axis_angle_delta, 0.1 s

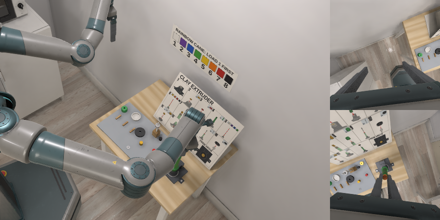R 685 -426 219, 0 -1 -100, -31 -95 1, 17. L 675 308 310, 0 0 -100, 0 -100 0, 128. Base. Camera 146 -857 1434, 39 44 -81, 85 -51 13

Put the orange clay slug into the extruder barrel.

right position: -0.5 0.1 -0.3; rotation: 0.87 0.50 0.03 0.1; gripper: 1.4
left position: 0.0 0.0 0.0; rotation: -0.60 -0.80 -0.03 0.1
base: 0.0 0.0 0.0
